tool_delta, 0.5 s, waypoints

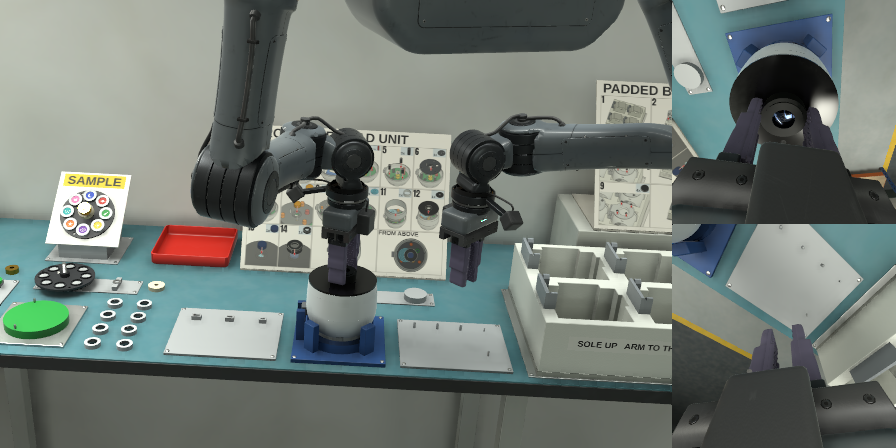R 239 622 1238, 0 100 0, 70 0 72, 19. L 40 640 1276, 0 100 0, -36 0 -93, 46. Base. Camera 780, 2 40 92, 100 -4 0

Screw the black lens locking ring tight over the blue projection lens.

R500500500 L500500502500500628497 B500500500
